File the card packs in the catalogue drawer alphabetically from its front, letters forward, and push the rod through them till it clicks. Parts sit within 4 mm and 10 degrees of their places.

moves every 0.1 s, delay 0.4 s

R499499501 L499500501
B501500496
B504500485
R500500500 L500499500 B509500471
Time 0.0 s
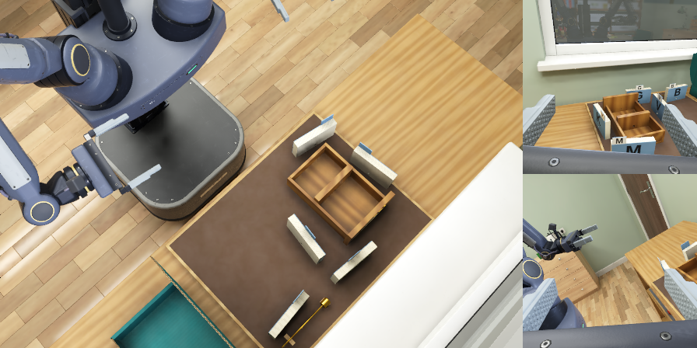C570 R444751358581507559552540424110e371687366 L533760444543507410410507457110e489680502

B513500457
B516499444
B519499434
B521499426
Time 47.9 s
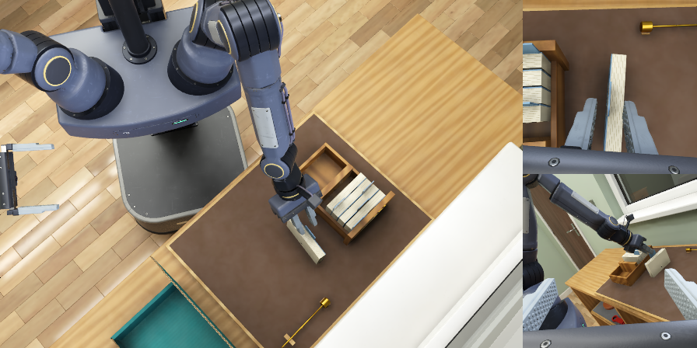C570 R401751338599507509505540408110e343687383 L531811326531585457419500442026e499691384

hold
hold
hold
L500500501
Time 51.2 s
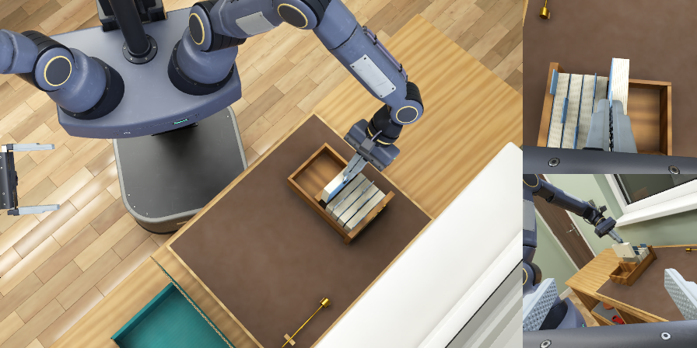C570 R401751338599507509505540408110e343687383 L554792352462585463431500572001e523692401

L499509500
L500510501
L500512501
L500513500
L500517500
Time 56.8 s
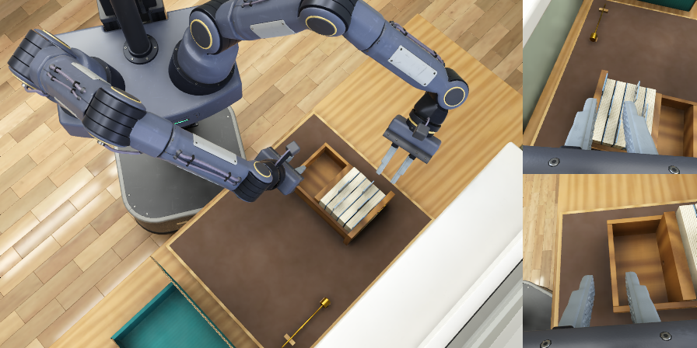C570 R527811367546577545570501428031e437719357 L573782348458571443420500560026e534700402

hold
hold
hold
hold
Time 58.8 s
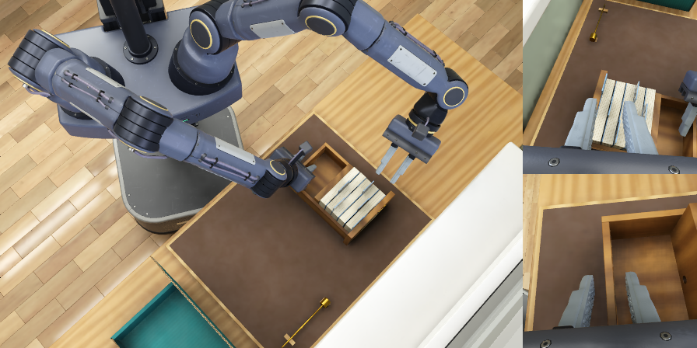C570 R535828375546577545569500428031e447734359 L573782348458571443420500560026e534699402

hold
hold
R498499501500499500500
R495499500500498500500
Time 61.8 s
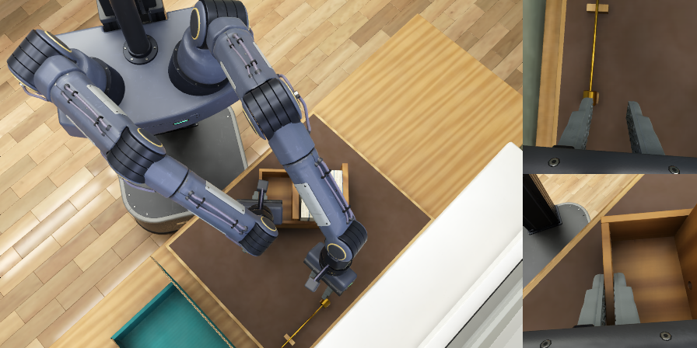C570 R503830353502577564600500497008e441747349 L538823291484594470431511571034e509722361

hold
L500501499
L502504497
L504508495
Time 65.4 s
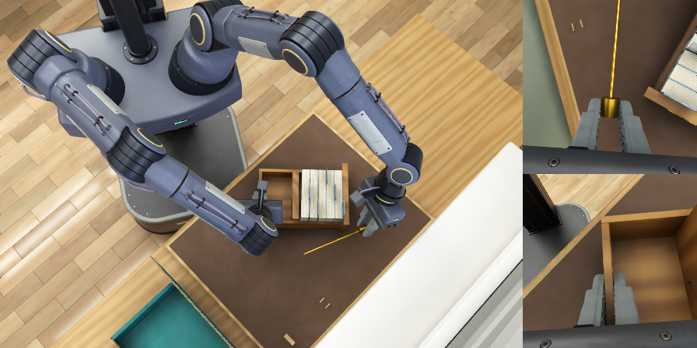C570 R503830353502577564600500497008e441747349 L566804325478591464466528590018e526704385

L547506532494515499500
L532519522496511499500
L517531512498506500500
L505537504
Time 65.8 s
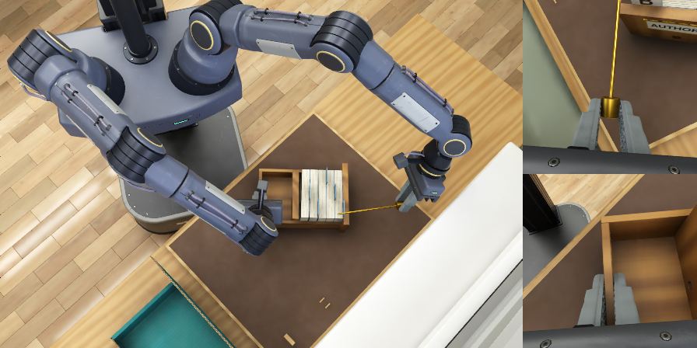C570 R503830353502577564600500497008e441747349 L589804339471588462490537592018e541714393

L501536501
L499536500499500499500
L498534500
L495527501
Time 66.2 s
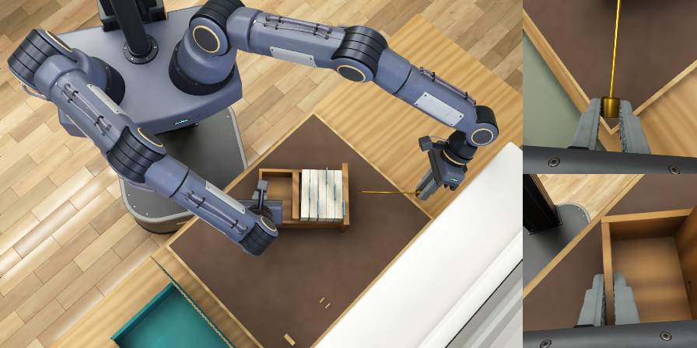C570 R503830353502577564600500497008e441747349 L601814347466586462503542591018e553732397

L491519501e498508493
L489508501e497498494
L490501501
L494498501
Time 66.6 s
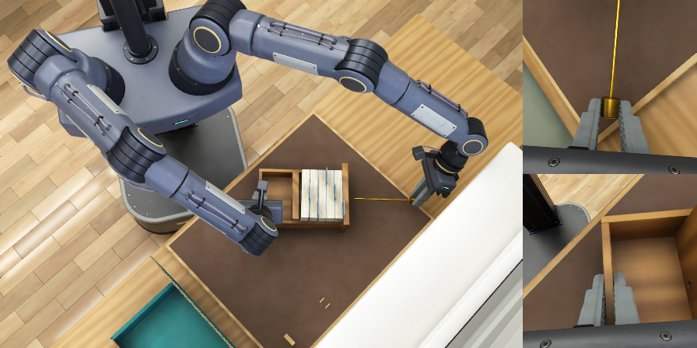C570 R503830353502577564600500497008e441747349 L601829347466586461503542590018e555743397

hold
hold
hold
L498498501
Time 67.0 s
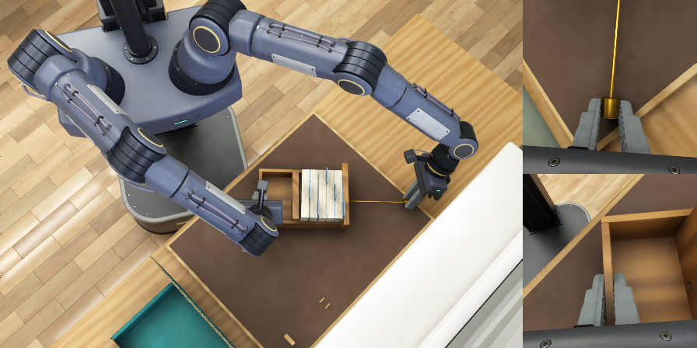C570 R503830353502577564600500497008e441747349 L598832347466586461503542590018e554742395

L497498501
L496498501
L495498501
L494498501
L494499501
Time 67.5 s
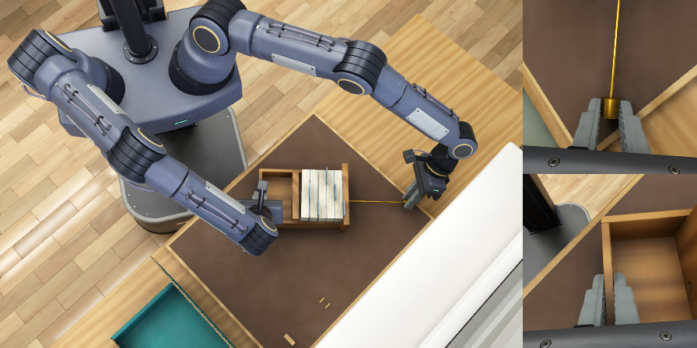C570 R503830353502577564600500497008e441747349 L598833347466586461503542591018e554742395

L494499501
L496498501
L497498501
hold
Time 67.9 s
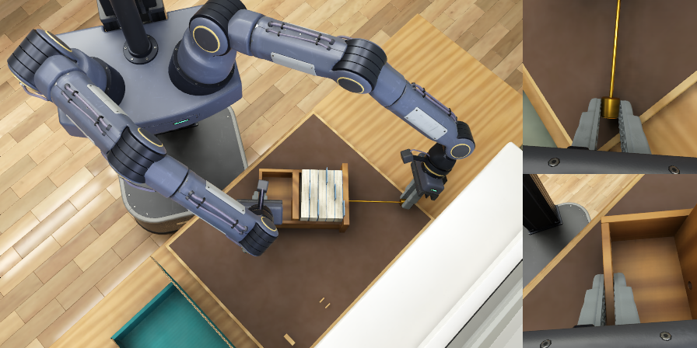C570 R503830353502577564600500497008e441747349 L596832347466586461503542590018e554740395

hold
hold
L493498501
L486498501
L478498501
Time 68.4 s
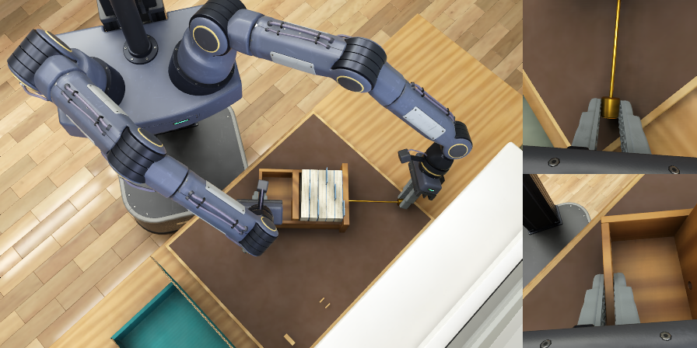C570 R503830353502577564600500497008e441747349 L595832347466586461503542591018e553739395

L473498502
L469499502
L468499502
L468499502
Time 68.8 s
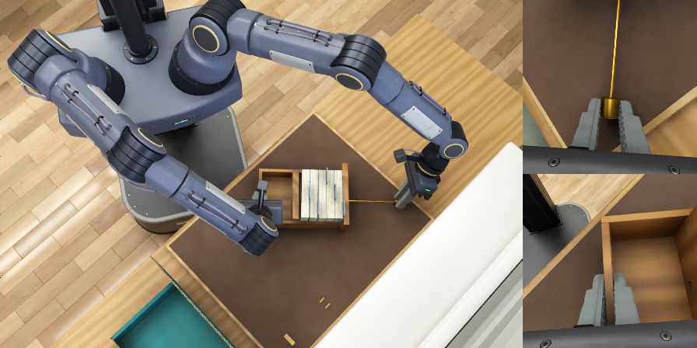C570 R503830353502577564600500497008e441747349 L591832348466586461503542590018e553736394

L469498502
L469498502
L469498501
L471499501
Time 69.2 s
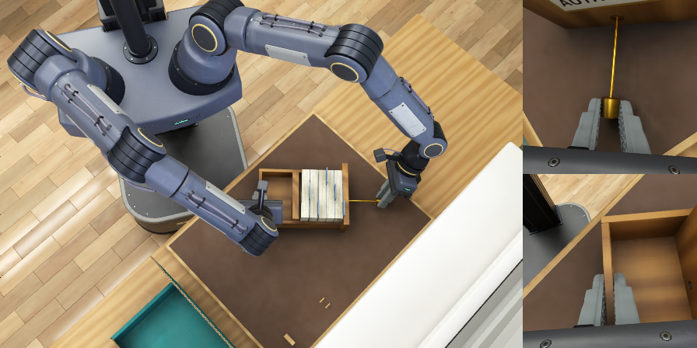C570 R503830353502577564600500497008e441747349 L579833348466586461503543590018e549727394

L476498501
L481498502
L485498502
L485498501
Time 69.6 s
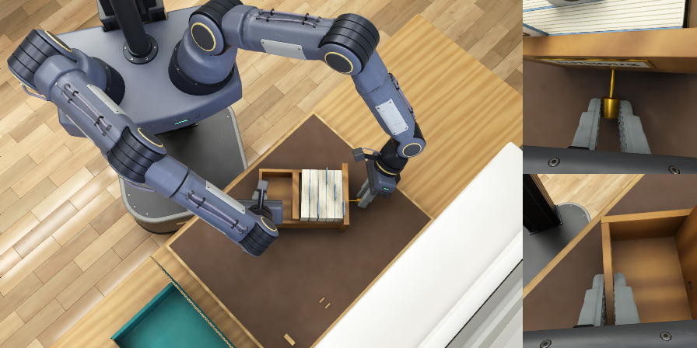C570 R503830353502577564600500497008e441747349 L567832349466586461503542590018e546719395

L480498501
L477498500
L475499499
L478498498
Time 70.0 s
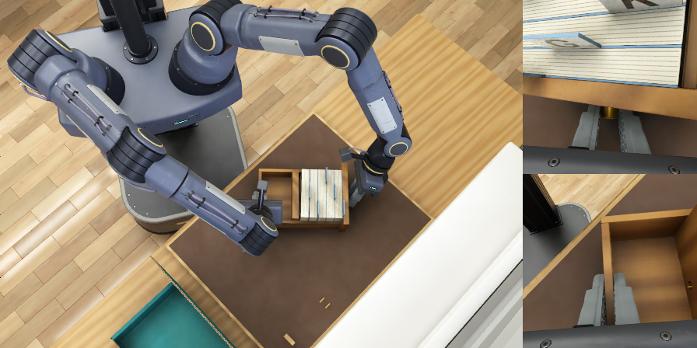C570 R503830353502577564600500498008e441747349 L561832349468586461503542591018e544716395

hold
hold
hold
L484498498
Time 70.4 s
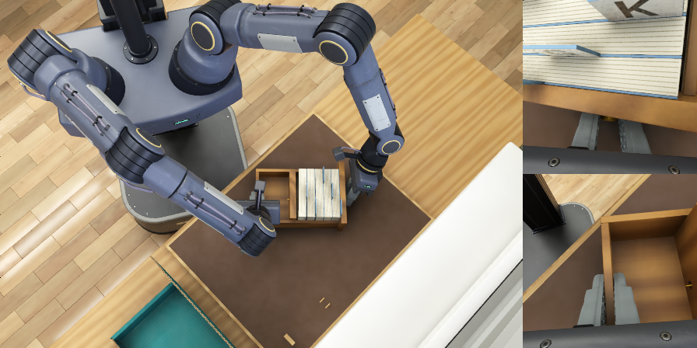C570 R501830353501577564600501499008e440747348 L558833350471587460502542591018e543713396

L488498498
L493498497
L499498497
L501498498e502508494
L501498499
hold
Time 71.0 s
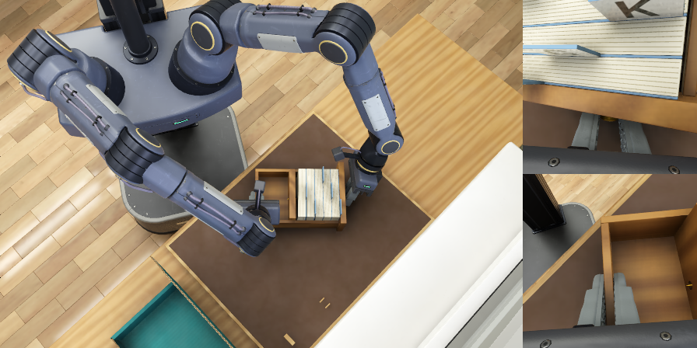C570 R501830353501577564600501498008e440747348 L558833350471587461502542591018e542713396

hold
hold
hold
hold
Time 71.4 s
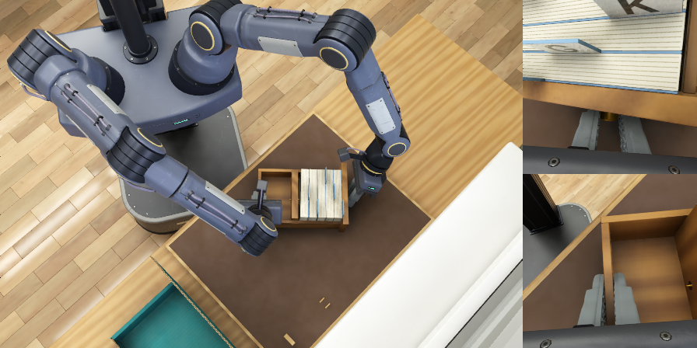C570 R503830353502577564600500497008e441747349 L560833349467586461503542591018e543715394

L500498500
L502498500
hold
hold
L501498500
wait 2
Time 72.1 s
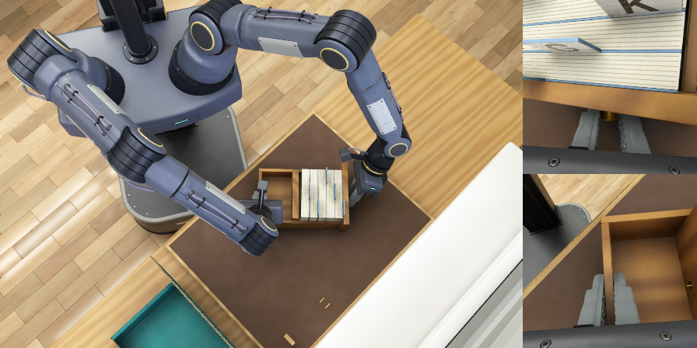C570 R503830353502577564600500497008e441747349 L560833349466586461503542591018e543716394

L499499501500500500500
hold
hold
hold
L499499501500500500516
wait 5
L500497501
L502493502
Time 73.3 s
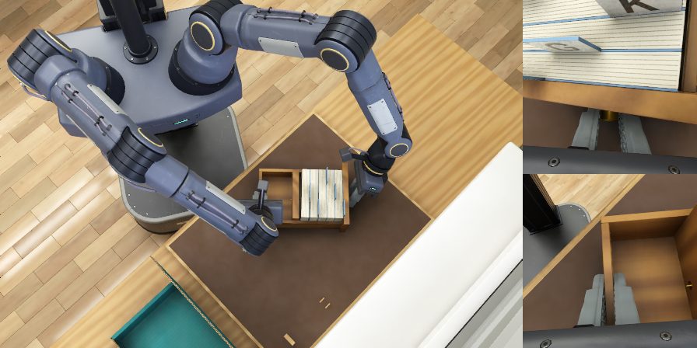C570 R503830353502577564600500497008e441748349 L560833349466586461503542591019e543716394

L506486505499500499500
L508478509
L507469513
L502460517
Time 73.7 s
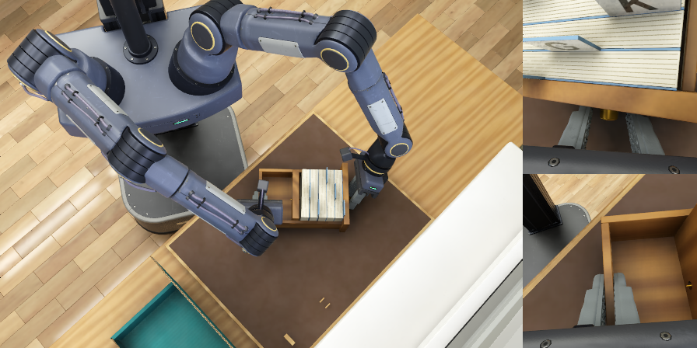C570 R503830353502577564600500497008e441748349 L561832349466586461503542591034e543716394

L497454519
L493451520
L492454519
L493459516
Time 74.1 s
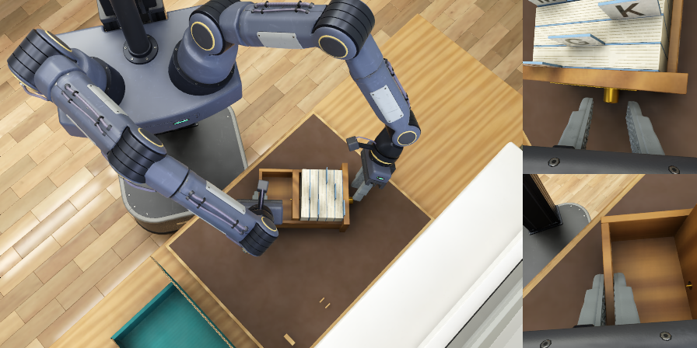C570 R503830353502577564600500497008e441748349 L564822353467586461503543590034e542711398

L494469513
L495479509
L497488505
L499494502
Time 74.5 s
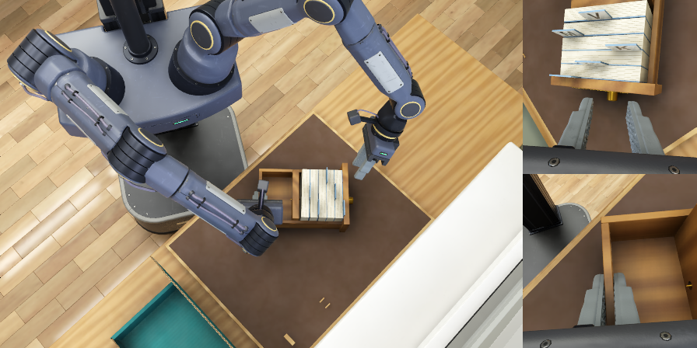C570 R503830353502577564600500497008e441748349 L562803361467586461503543590034e534697407

L499497501
hold
hold
R500498504500500500500
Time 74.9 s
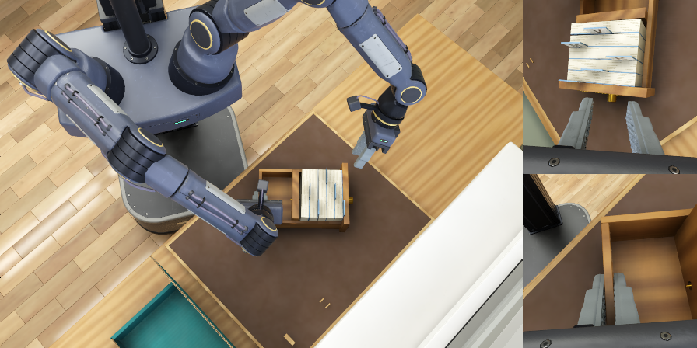C570 R503830353502577564600500497008e441748349 L560796364466586461503543590034e529691412

R503498507500503500500
R508498514500508500500
R514498519500512500500
R520498522500516500500
R523498522501518500500
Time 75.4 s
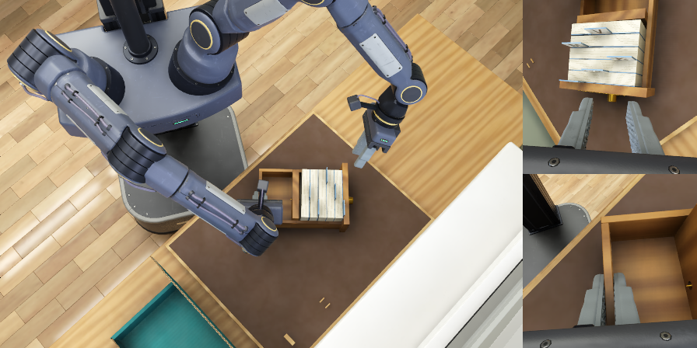C570 R503830353502577564600500497008e441747349 L560796364466586461503543590034e529691413

R525498522501519500500
R526498520501519500500
R527498517500519499500
R528498515500520500500
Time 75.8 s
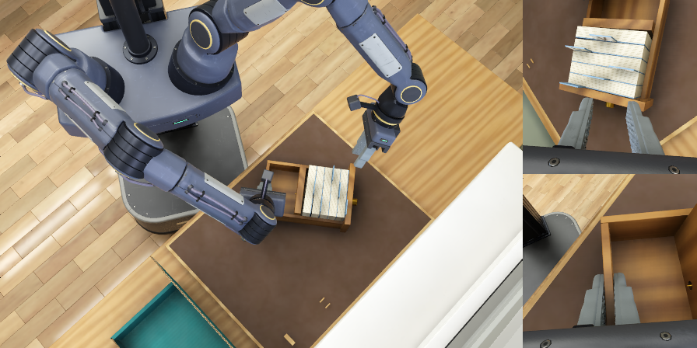C570 R508830360511577563598500482008e441742350 L560796364466586461503543590034e529691412

R531498513500520499500
R531498512500520499500
R529497509500519499500
R526497506500517499500
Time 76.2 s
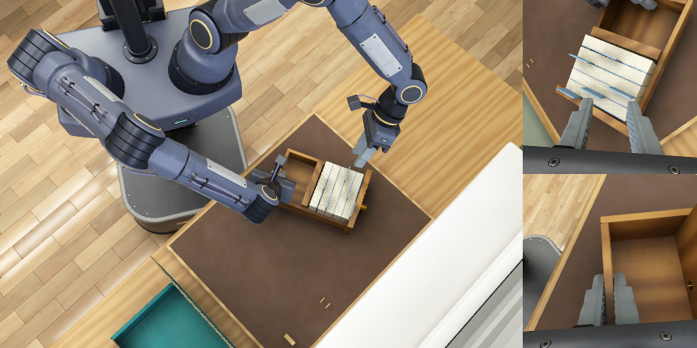C570 R518831369526577558591500460008e442738353 L560796364466586461503543590034e529691412

R520497502500514499500
R513497500500510499500
hold
R502498497
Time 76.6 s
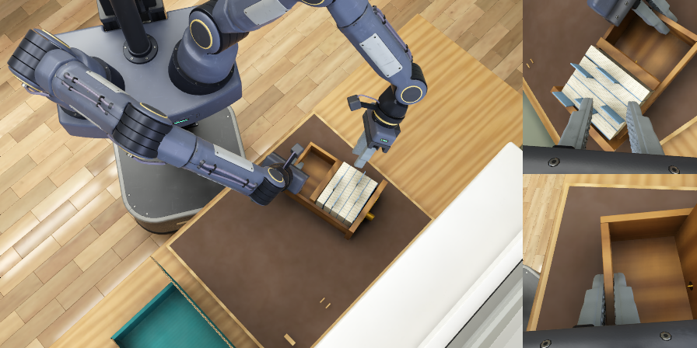C570 R529831375539577550579500439008e446736358 L561796364466586461503543590034e529691412

hold
hold
R500497497500502499524
hold
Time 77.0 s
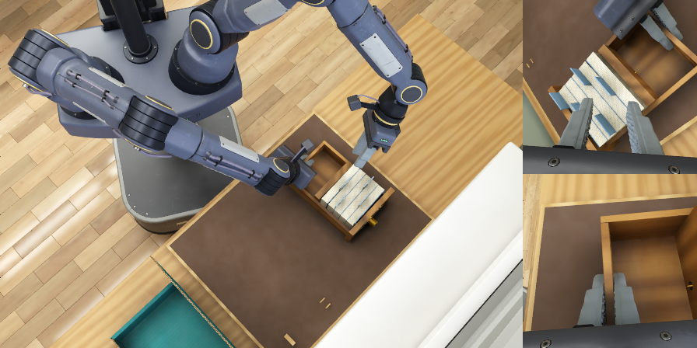C570 R535831377545577546571500430008e449736361 L561796364466586461503543590034e529691412

hold
hold
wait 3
R497496499
R494491497
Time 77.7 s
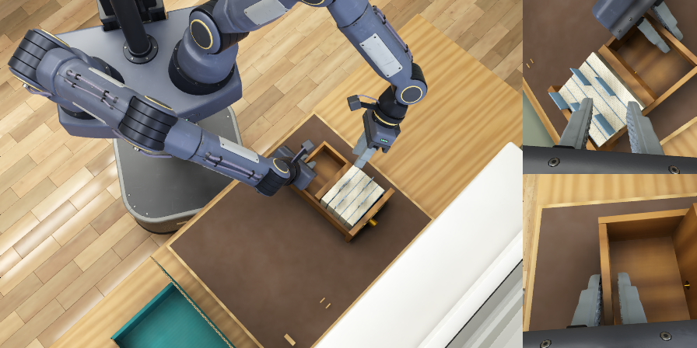C570 R536830376546577545570500429023e448736361 L560796364466586461503543590034e529691412

R490483493
R486475492
R482465494
R480457499
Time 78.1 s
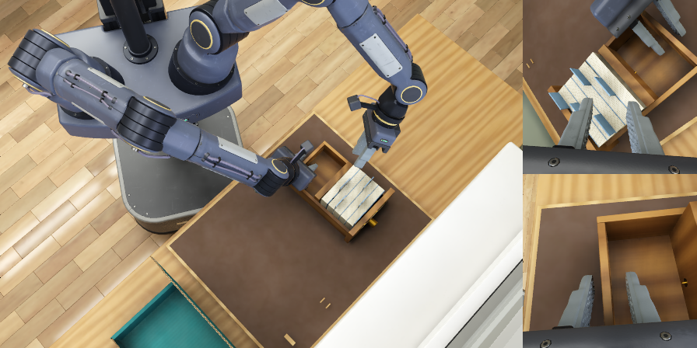C570 R535829375546577545570500428032e448736360 L561796364466586461503543590034e529691412

R479452502
R479454504
R482459504
R485467504
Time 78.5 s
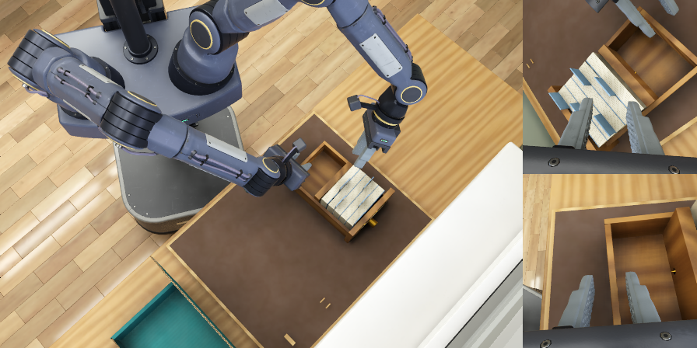C570 R529818372547577544570499428032e442726358 L560796364466586461503543590034e529691412

R489476503
R493485502
R497493501
R498497501
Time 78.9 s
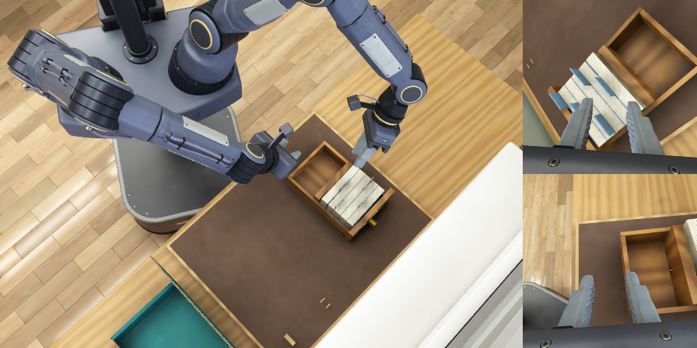C570 R522800374547577544569499428032e433710360 L560796364466586461503543590034e529691412

hold
hold
hold
hold
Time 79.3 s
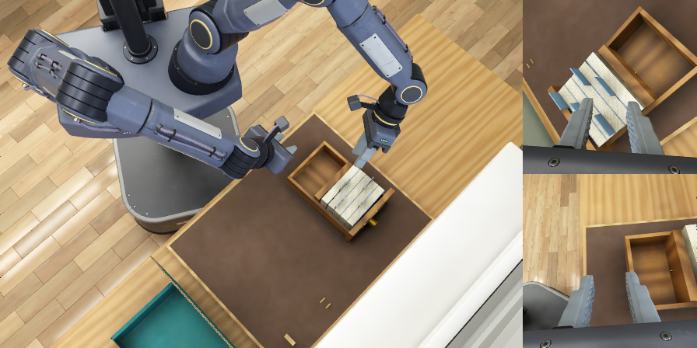C570 R520795374546577544570500428032e429705362 L561796364466586461503543590034e529691412

hold
hold
hold
hold
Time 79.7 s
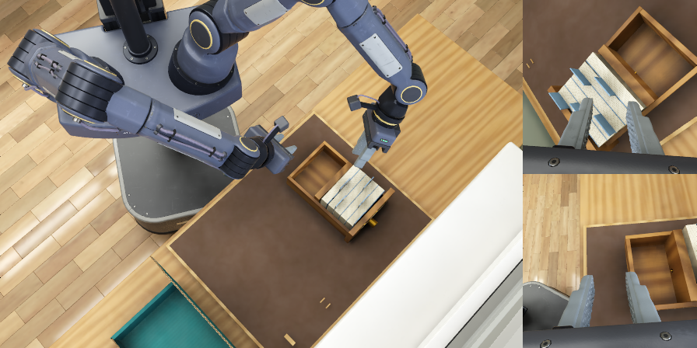C570 R519795374546577545570500428032e429705362 L560796364466586461503543590034e529691412

hold
hold
hold
hold
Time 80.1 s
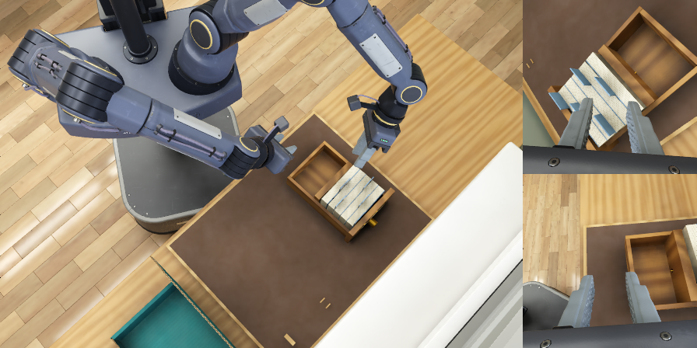C570 R519795374546577545570500428032e429705362 L560796364466586461503543590034e529691412

done
